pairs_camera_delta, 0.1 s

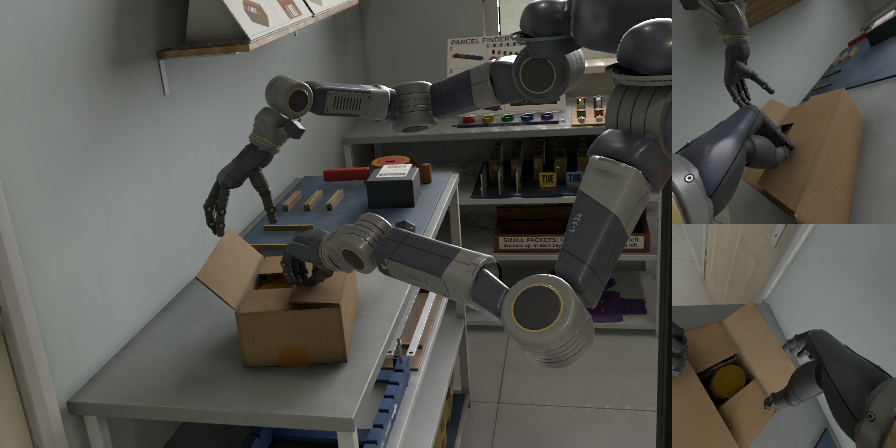R -160 -4 1458, 11 94 33, -93 22 -31, 85, tips 15 0 126, 21 98 126, 4 102 126, -13 100 122, -28 99 105. L -38 93 1379, -18 70 69, 52 66 -54, 0, tips 12 -46 122, 21 -47 124, 3 -51 125, -12 -51 122, -27 -54 109. Base. Camera 668, -11 -94 -33

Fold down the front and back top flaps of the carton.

R: position x=-23 y=+2 z=+9 rotation rx=+2.1 ry=+16.4 rz=+5.9 grip=-1 thumb thumb_x=+0 thumb_y=-3 thumb_z=-2 index index_x=+0 index_y=-1 index_z=-1 middle middle_x=+0 middle_y=-3 middle_z=+0 ring ring_x=+0 ring_y=-2 ring_z=+0 little little_x=+0 little_y=-1 little_z=+0 | L: position x=+0 y=+2 z=+0 rotation rx=-0.1 ry=+0.1 rz=-0.2 thumb thumb_x=+5 thumb_y=-15 thumb_z=-6 index index_x=-1 index_y=+8 index_z=-4 middle middle_x=+1 middle_y=+6 middle_z=-2 ring ring_x=+0 ring_y=+0 ring_z=+0 little little_x=+0 little_y=+1 little_z=+0
